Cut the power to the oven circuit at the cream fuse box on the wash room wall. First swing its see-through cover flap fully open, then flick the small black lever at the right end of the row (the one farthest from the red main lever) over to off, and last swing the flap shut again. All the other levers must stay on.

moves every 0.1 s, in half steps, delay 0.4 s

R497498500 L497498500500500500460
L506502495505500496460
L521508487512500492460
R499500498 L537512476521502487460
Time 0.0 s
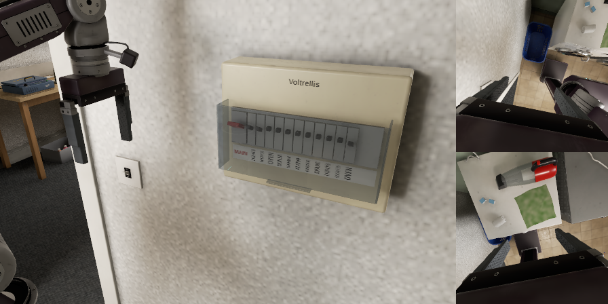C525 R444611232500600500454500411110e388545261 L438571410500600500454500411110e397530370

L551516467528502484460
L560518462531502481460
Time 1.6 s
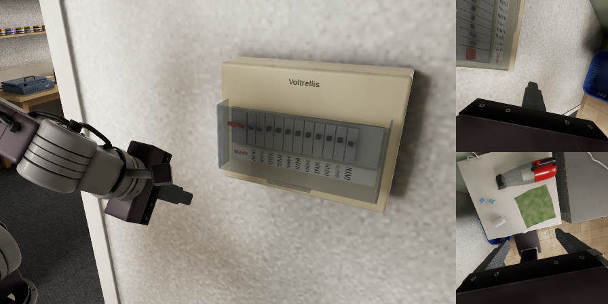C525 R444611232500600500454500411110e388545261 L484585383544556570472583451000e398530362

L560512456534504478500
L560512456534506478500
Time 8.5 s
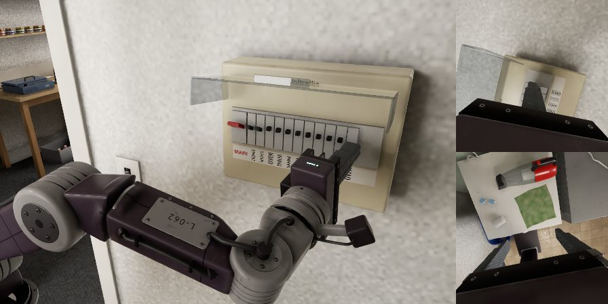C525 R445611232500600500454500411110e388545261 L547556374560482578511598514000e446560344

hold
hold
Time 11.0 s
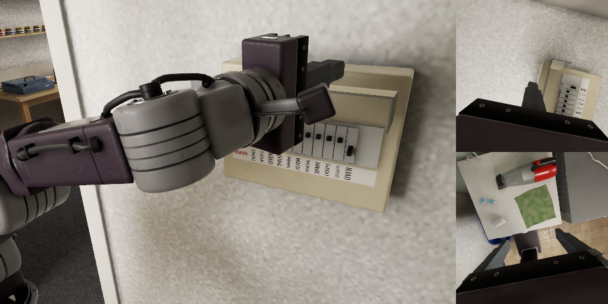C525 R444611232500600500454500411110e387545261 L535525364567495574504600503000e435549342

L501594504
L506592519
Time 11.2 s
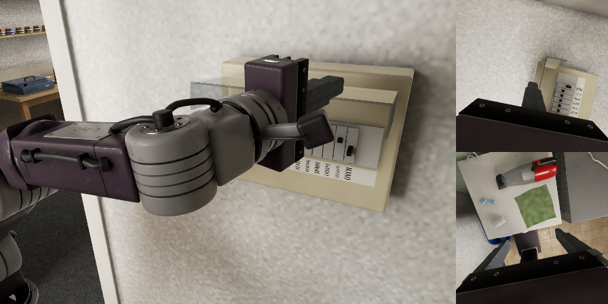C525 R444611232500600500454500411110e388545261 L534532363567494574504600504000e432547343

L512586535
L518580545
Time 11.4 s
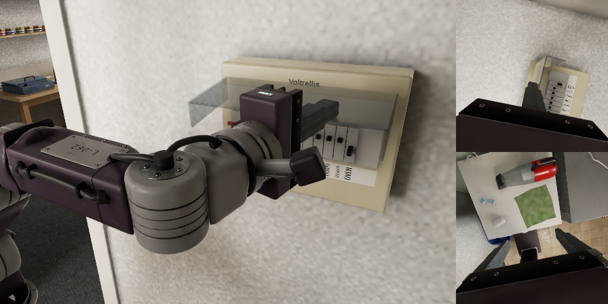C525 R444611232500600500454500411110e388545261 L533540362568494574504600504000e431546343

L522564550
L522548550
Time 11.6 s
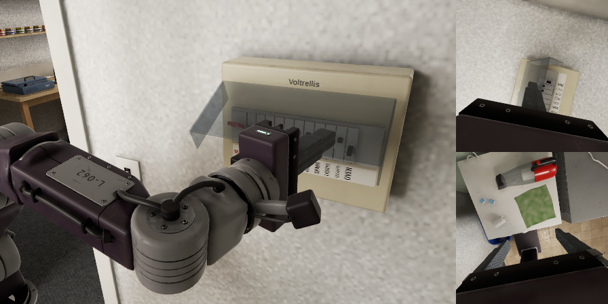C525 R444611232500600500454500411110e388545261 L534551362568494573504600504000e432547343

L518532545
L514520535
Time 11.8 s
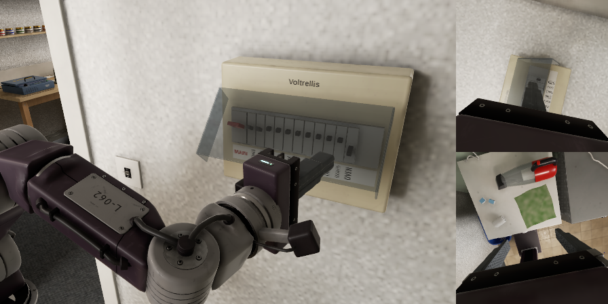C525 R444611232500600500454500411110e388545261 L536560366567494574504600504000e435548344

L507508520
hold
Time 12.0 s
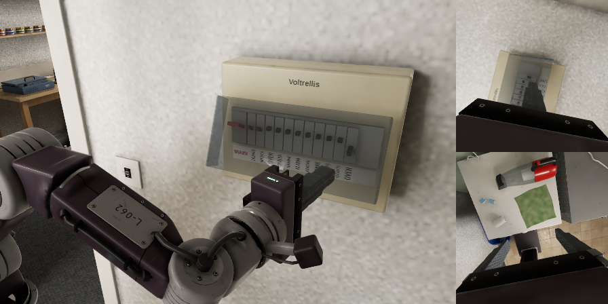C525 R444611232500600500454500411110e388545261 L539566372567494574504600504000e437550346

hold
hold
